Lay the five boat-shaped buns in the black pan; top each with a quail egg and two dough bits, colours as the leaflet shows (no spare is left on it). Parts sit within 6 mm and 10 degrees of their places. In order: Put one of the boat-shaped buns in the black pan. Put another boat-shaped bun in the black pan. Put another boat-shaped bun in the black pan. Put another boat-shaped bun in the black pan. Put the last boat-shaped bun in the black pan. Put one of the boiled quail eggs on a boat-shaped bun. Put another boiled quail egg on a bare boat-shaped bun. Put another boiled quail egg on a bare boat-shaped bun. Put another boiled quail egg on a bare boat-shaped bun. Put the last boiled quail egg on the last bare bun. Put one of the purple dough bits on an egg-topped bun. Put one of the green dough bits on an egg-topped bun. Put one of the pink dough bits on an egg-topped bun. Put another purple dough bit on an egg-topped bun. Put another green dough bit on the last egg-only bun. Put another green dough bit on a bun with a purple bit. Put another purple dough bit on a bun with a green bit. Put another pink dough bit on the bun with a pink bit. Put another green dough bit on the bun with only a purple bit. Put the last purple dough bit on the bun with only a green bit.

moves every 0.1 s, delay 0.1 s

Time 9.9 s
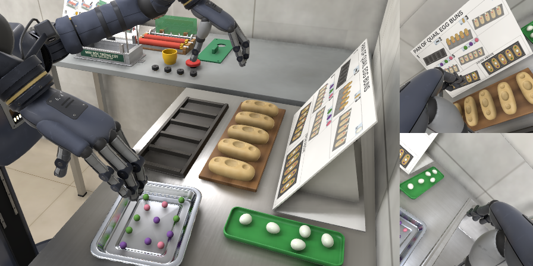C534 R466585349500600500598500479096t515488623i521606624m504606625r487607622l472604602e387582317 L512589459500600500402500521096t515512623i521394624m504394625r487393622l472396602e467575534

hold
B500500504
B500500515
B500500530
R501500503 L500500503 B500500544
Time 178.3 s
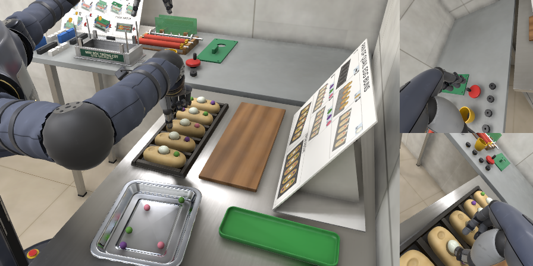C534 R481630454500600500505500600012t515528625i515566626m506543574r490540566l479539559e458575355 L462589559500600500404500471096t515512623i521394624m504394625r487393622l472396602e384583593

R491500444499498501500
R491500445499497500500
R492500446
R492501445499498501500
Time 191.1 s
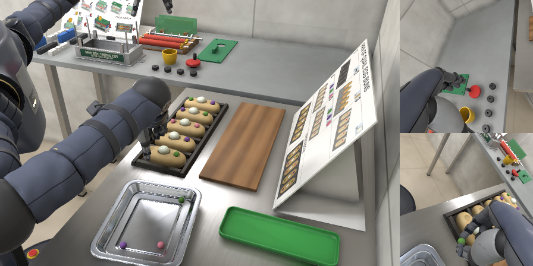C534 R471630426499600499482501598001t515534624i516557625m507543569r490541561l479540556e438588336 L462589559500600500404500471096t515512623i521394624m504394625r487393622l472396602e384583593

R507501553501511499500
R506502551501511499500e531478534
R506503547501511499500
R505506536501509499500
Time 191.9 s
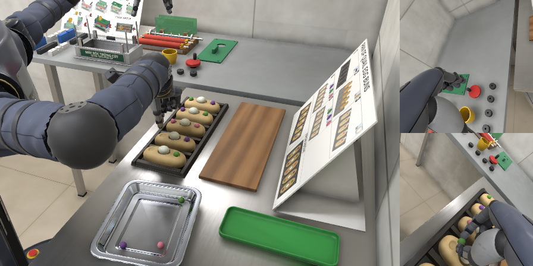C534 R475633460499600500508500600001t515534624i516557625m507543569r490541561l479540556e460575359 L462589559500600500404500471096t515512623i521394624m504394625r487393622l472396602e384583593

hold
R500508500
R500515501
R500516501
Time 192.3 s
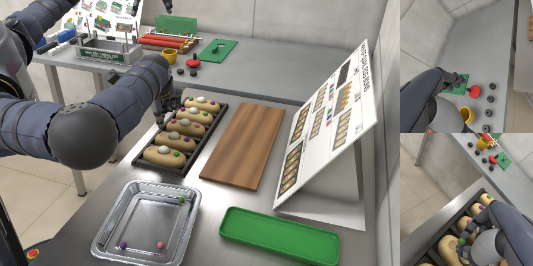C534 R476634460500600500509500600001t515534624i516557625m507543569r490541561l479540556e461575359 L462589559500600500404500471096t515512623i521394624m504394625r487393622l472396602e384583593

R500513500500500499500
R500507500
hold
hold
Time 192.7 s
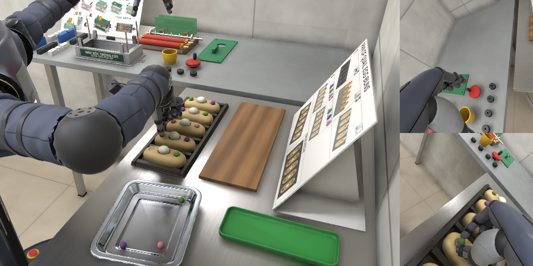C534 R476640461501600500509500600001t515534624i516557625m507543569r490541561l479540556e462577359 L462589559500600500404500471096t515512623i521394624m504394625r487393622l472396602e384583593

R500500500
Rt501504499i500498500r500500499
Rt500501500i500499500r500500499
Rt500499500i500501500r500500501
Rt500497500i500502499r500500501
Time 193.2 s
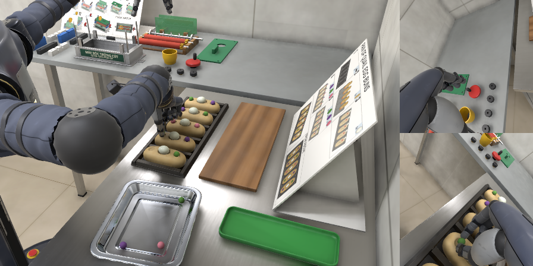C534 R476640461501600500509500600002t515534624i516557626m507543569r490541561l479540556e462577359 L462589559500600500404500471096t515512623i521394624m504394625r487393622l472396602e384583593

Rt500496500i500503500
Rt500496500i499504500
Ri499506500m500500502r500500502l500500502
Rt500498500i499505500m500499503
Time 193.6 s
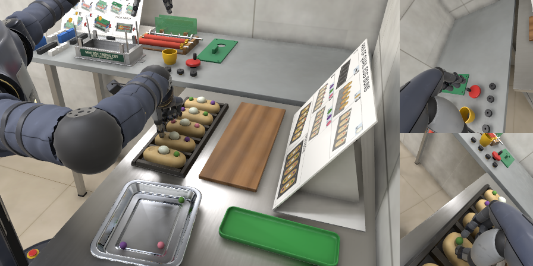C534 R476640461501600500509500600007t515530625i516560625m507543569r490541562l479540556e462577359 L462589559500600500404500471096t515512623i521394624m504394625r487393622l472396602e384583593

Rm500499503r500500502
Rm500500502r500500502l500500502
R500499500i500501500m500500502r500500502
R499490498e497493499
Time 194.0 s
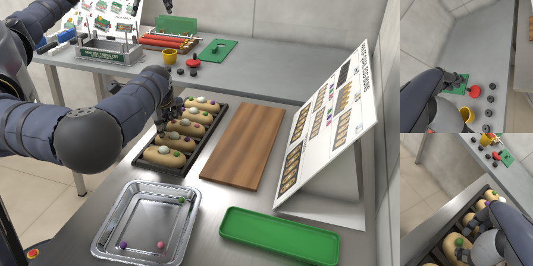C534 R476640461501600500509500600011t515528625i515565625m507543572r490541564l478539558e462577359 L462589559500600500404500471096t515512623i521394624m504394625r487393622l472396602e384583593

R499481493m499501502
R497479480499496500500r500499501
R495481465500491501500
R495488455500488501500
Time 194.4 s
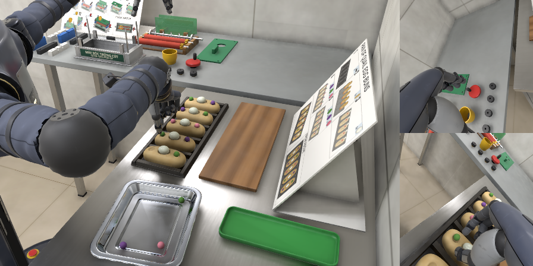C534 R475632455501600499504501600012t515528625i515565625m506544574r490540566l478539559e458576355 L462589559500600500404500471096t515512623i521394624m504394625r487393622l472396602e384582593

R494496450500487500500
R493499448500487500500
R493500448499488501500
R493500449499488501500
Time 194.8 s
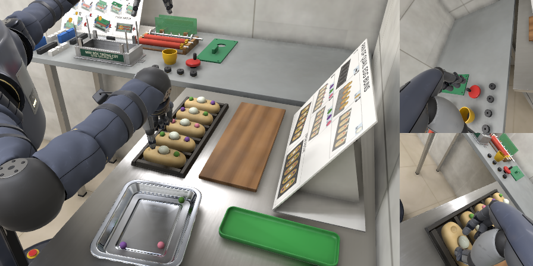C534 R472630433501600500486500599012t515528625i515566625m506544574r490540566l478539559e445585340 L462589559500600500404500471096t515512623i521394624m504394625r487393622l472396602e384583593

R493500449499487501500
R494500448499487501500
R494501448499487500500
R494501448499487500500
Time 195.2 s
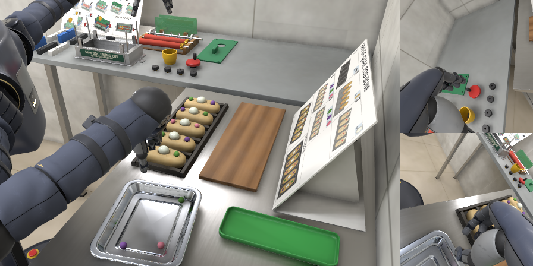C534 R468630410500600500468500595012t515528625i515566625m506544574r490540566l478540559e430593331 L462589559500600500404500471096t515512623i521394624m504394625r487393622l472396602e384582593

R493500448499487501500
R494500448499488501500e478513494
R494502449499488500500e481514496
R494506452499488500500e483512496
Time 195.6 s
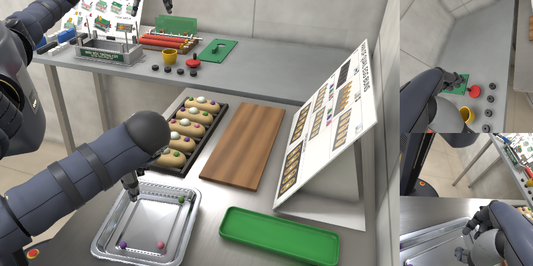C534 R465630388500600500451500587012t515528625i515566625m506544574r490540566l478540559e418598327 L462589559500600500404500471096t515512623i521394624m504394625r487393622l472396602e384583593

R495510457499489501500e486507497
R496515471499491501500e492505499
R498518486499493500500
R500512495
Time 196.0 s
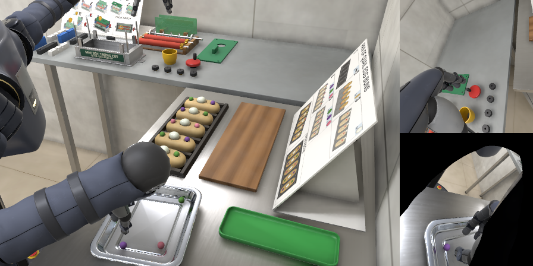C534 R463635373500600501438500578012t515528625i515566625m506544574r490540566l478539559e412603326 L462588559500600500404500471096t515512623i521394624m504394625r487393622l472396602e384583593

hold
hold
hold
R500511500
R500522500
